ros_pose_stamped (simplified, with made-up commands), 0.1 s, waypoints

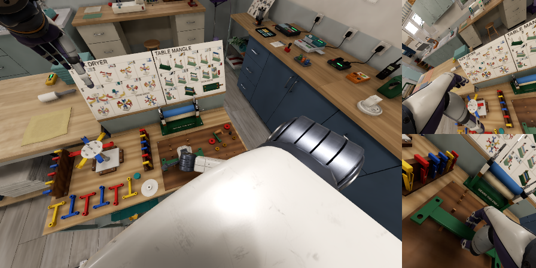R 408 -154 38, 0 0 -100, 94 -35 0, 27, tips 15 26 124, 24 68 125, 6 68 125, -10 40 61, -21 40 55. L 564 -5 568, 0 0 -100, -100 0 0, 96, tips 15 12 123, 21 -106 124, 4 -106 125, -13 -107 122, -28 -104 102. Base. Head -39 57. Camera 105 -44 782, 42 -34 -84, -63 -78 0
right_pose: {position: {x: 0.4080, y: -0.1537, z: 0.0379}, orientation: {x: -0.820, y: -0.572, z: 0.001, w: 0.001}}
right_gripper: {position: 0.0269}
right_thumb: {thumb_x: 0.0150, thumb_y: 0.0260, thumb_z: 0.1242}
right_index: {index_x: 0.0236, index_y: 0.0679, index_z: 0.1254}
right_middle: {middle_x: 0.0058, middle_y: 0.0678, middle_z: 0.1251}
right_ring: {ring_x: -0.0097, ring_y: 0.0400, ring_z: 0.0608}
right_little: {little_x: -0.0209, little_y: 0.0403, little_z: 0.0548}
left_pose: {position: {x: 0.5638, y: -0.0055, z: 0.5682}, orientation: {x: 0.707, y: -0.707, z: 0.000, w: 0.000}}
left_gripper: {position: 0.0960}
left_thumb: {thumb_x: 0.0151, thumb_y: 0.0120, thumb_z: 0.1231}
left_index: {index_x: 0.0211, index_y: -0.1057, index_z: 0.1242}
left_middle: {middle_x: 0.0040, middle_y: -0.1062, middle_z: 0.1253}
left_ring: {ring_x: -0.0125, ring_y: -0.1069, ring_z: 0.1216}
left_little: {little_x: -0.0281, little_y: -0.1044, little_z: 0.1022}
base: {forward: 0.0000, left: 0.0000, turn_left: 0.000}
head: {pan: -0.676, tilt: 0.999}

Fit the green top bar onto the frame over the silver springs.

right_pose: {position: {x: 0.4515, y: -0.1821, z: 0.1112}, orientation: {x: -0.825, y: -0.566, z: 0.001, w: 0.003}}
right_gripper: {position: 0.0126}
right_thumb: {thumb_x: 0.0170, thumb_y: 0.0461, thumb_z: 0.1181}
right_index: {index_x: 0.0225, index_y: 0.0572, index_z: 0.1226}
right_middle: {middle_x: 0.0055, middle_y: 0.0584, middle_z: 0.1220}
right_ring: {ring_x: -0.0097, ring_y: 0.0405, ring_z: 0.0581}
right_little: {little_x: -0.0209, little_y: 0.0403, little_z: 0.0528}
left_pose: {position: {x: 0.5629, y: -0.0054, z: 0.5675}, orientation: {x: 0.707, y: -0.707, z: 0.000, w: 0.000}}
base: {forward: -0.0001, left: -0.0002, turn_left: 0.000}
head: {pan: -0.694, tilt: 0.987}
